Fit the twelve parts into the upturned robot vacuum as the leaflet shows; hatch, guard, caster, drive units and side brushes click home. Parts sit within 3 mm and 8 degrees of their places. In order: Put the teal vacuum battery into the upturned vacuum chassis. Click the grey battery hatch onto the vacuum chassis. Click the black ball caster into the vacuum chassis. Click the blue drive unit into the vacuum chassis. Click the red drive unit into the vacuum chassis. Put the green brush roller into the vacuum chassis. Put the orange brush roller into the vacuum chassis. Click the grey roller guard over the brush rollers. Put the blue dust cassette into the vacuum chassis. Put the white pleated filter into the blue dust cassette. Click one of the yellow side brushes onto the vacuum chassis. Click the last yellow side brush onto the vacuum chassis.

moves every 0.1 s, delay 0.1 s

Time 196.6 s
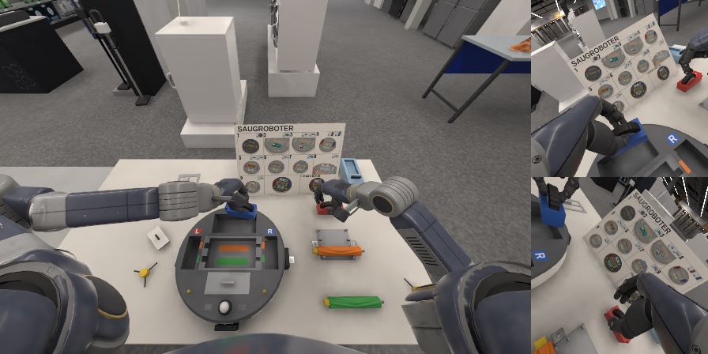C551 R549631326500600500456500590032t515523625i524570625m506570625r490540566l478539560e607607245 L481620319525597494477500403013t515467625i524439625m507439626r490457556l478459551e383564288 E500552

R520508516500519500500 L513498483500519500500
R517511514500518500500e493507503 L513499482500518500500e502486505
R515514512501518499500 L513500482500518500500e504485507
R510515509501516499500 L514499482500518499500e506485508
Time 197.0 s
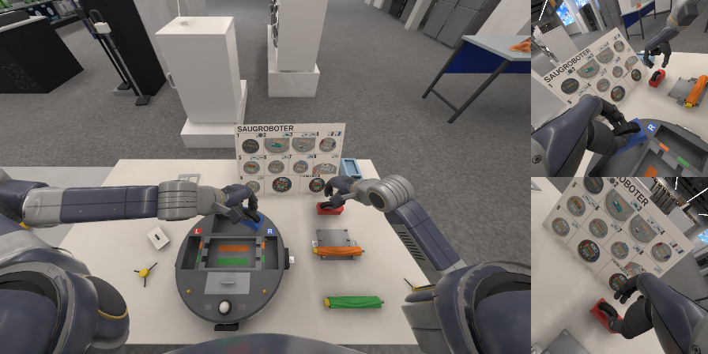C551 R558635333499600500483500599032t515523625i524570625m506570625r490540566l478539560e604610246 L487619311522597488450500413013t515467625i524439625m507439626r490457556l478459551e384559289 E500552

R505514504500512500500 L513499483500518499500e506486508
R502509501500508500500 L513500483500519500500
R501504500 L513500484500519500500
L512501484500518500500
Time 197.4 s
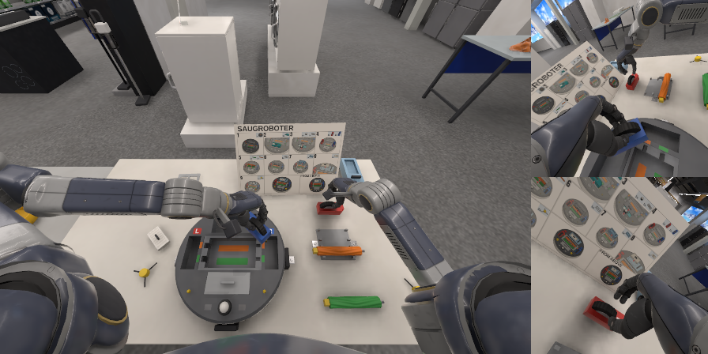C551 R561640336500600500501500600032t515523625i524570625m506570625r490540566l478539560e599614245 L492619305519597482430501428013t515467625i524439625m507439626r490457556l478459551e387553294 E500552

L512501484500518500500
L512502485500519500500
L511503486500519500500
L510503486500518500500e514499513
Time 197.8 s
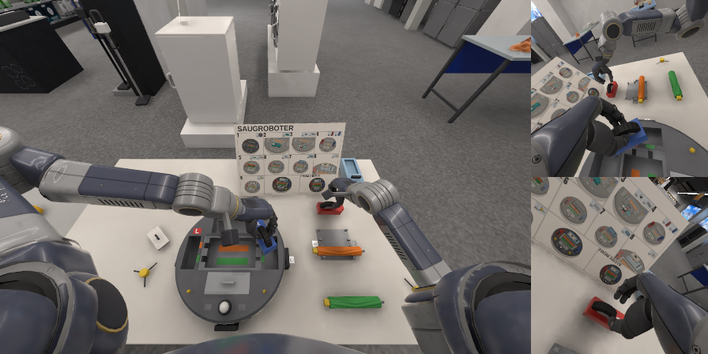C551 R562641336500600500503500600032t515523625i524570625m506570625r490540566l478539560e599614245 L498620297512597477411500454013t515467625i524439625m507439626r490457556l478459551e393548300 E500552

L509504487500518500500e512505512
L509506489500519499500e513512512
L507508490500519499500e511520510
L505508493500516500500
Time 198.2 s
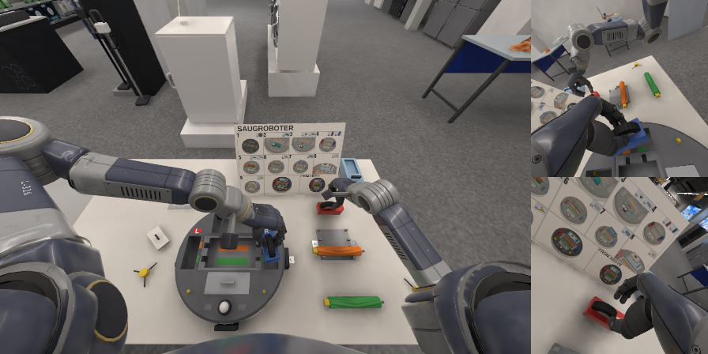C551 R561641336500600500503500600032t515523625i524570625m506570625r490540566l478539560e599615245 L502623292505597475402500481013t515467625i524439625m507439626r490457556l478459551e399550305 E500552

L503507495500512500500
L501504497500507500500
L499501499500503500500
hold
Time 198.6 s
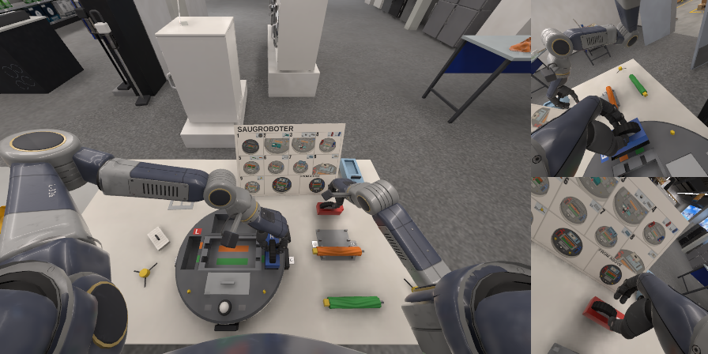C551 R561641336500600500503500600032t515523625i524570625m506570625r490540566l478539560e599615245 L503627290500596474400500500013t515467625i524439625m507439626r490457556l478459551e402558308 E500552

hold
L500499499
L500500500499500499500
L498502502495500498500
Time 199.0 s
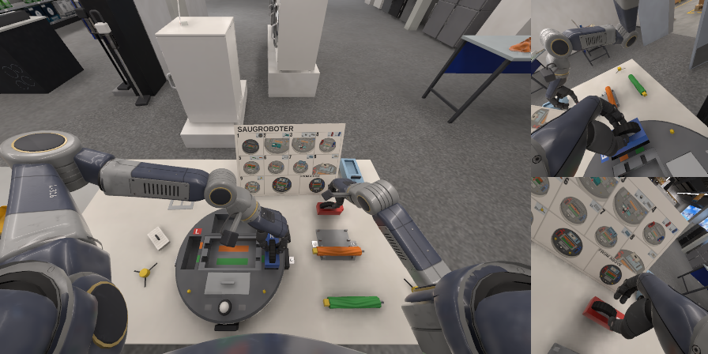C551 R562641336500600500503500600032t515523625i524570625m506570625r490540566l478539560e599615245 L503627290500596473400501501013t515467625i524439625m507439626r490457556l478459551e402558308 E500552

L498504502494499499500
L499504500
L499505499499500500500
L500505499
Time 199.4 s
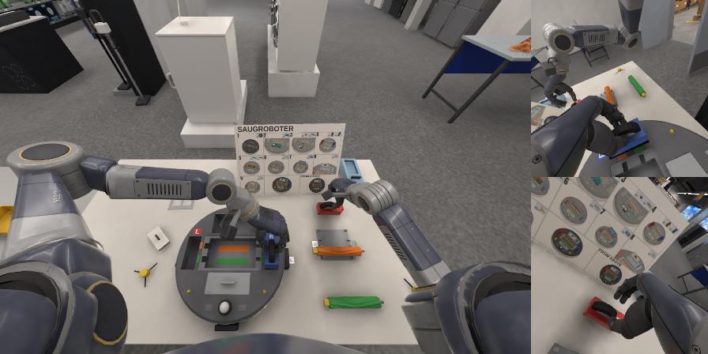C551 R562641336500600500503500600032t515523625i524570625m506570625r490540566l478539560e599615245 L503629290502595468400502500013t515467625i524439625m507439626r490457556l478459551e401563306 E500552

L500504499
L500504500
L499505499502500500500
L499504497504500500500
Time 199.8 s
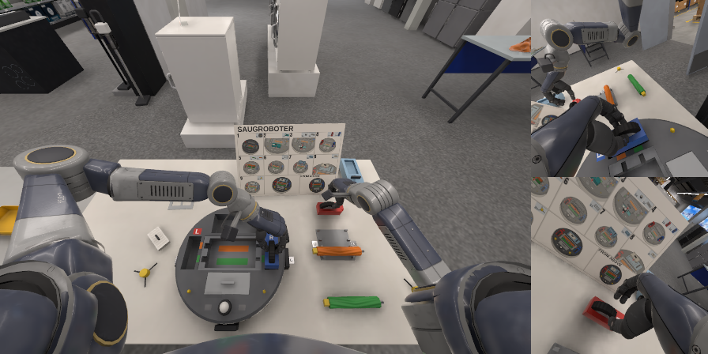C551 R562641336500600500503500600032t515523625i524570625m506570625r490540566l478539560e599615245 L503631291502595468400502500013t515467625i524439625m507439626r490457556l478459551e401565306 E500552

L499504496505500500500e502493502
L500504496505500500500e502492503
L500504497504500500500e503493503
L500503498503500499500
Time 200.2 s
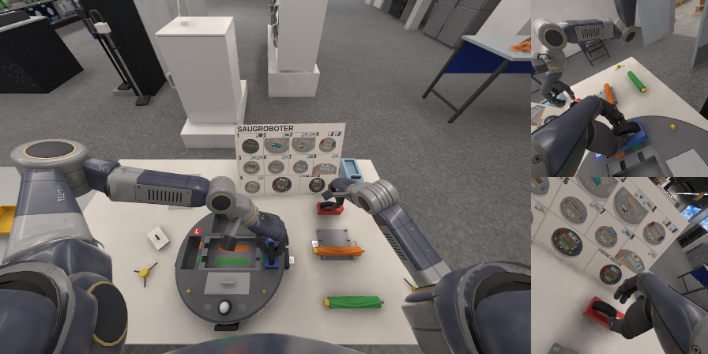C551 R562641336500600500503500600032t515523625i524570625m506570625r490540566l478539560e599614245 L503633290502597474400502500013t515467625i524439625m507439626r490457556l478459551e401562307 E500552

L500504498
L500505498501500500500
L499505498
L499505499
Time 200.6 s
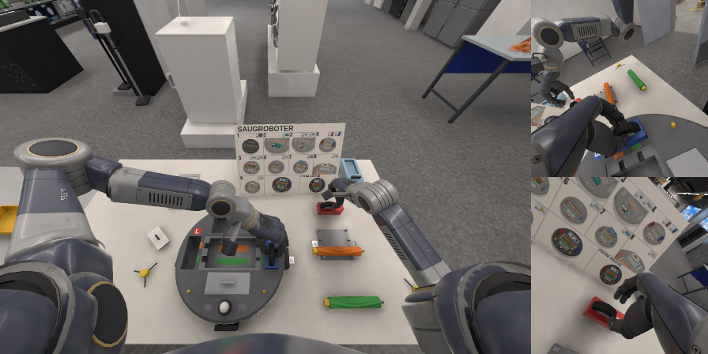C551 R562641336500600500503500600032t515523625i524570625m506570625r490540566l478539560e599615245 L503635290502597476400502500013t515467625i524439625m507439626r490457556l478459551e402562308 E500552

L500504499
L500504499
L500505499
L500505500t504480493m499511495l500499500
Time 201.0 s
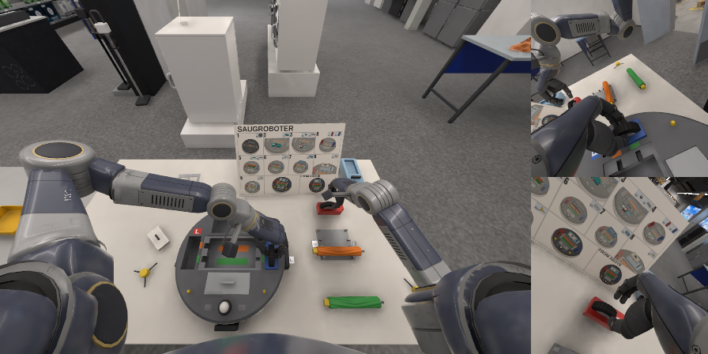C551 R562641336500600500503500600032t515523625i524570625m506570625r490540566l478539560e599615245 L503638290502597476400502500013t515467625i524439625m507439626r490457556l478459551e402563308 E500552

L499505499
L499504499
L499505499
L499508499
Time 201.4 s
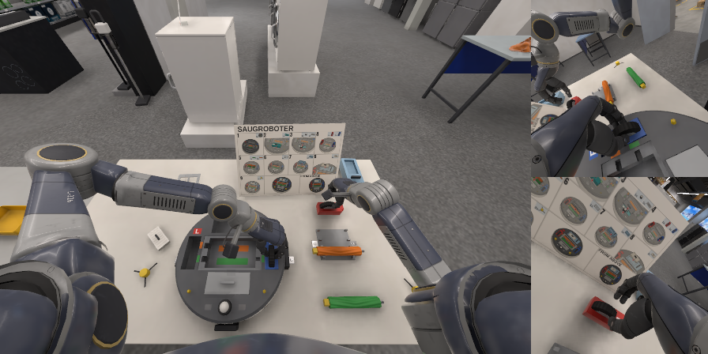C551 R562641336500600500503500600032t515523625i524570625m506570625r490540566l478539560e599615245 L503640290503597476400503500013t516467625i524440625m506440625r490457556l478458551e403565308 E500552

L499509500
L499511500t501479492i498509497m499509496
L499513499
L498514500e503505501
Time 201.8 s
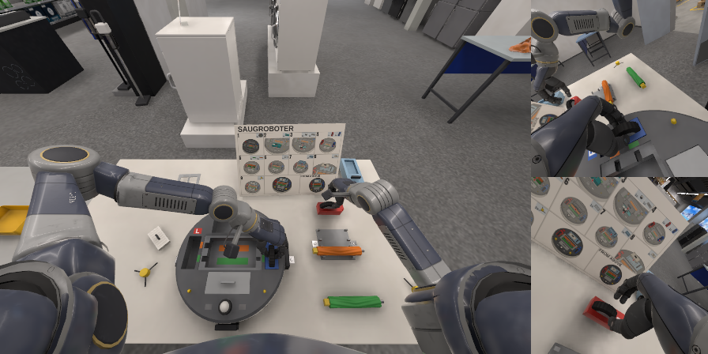C551 R562641336500600500503500600032t515523625i524570625m506570625r490540566l478539560e599615246 L503641290503597476400503500013t516468624i524441625m506441624r490457556l478458551e403566308 E500552

L500499500500500500500
L499499500500500501500
hold
hold
